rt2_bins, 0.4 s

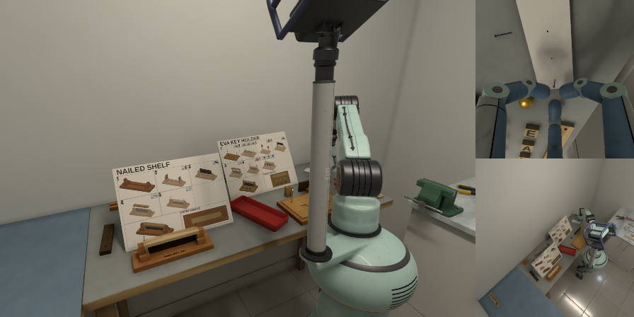R 496 -396 47, 0 0 -100, -24 -97 0, 14, tips 0 -15 132, 13 7 132, -13 8 133. Base. Camera -523 680 634, 84 -41 -35, -44 -90 0

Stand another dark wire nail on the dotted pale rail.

0 128 128 108 128 128 128 229 128 128 128 128 128 128 128 128 128 128 128 128
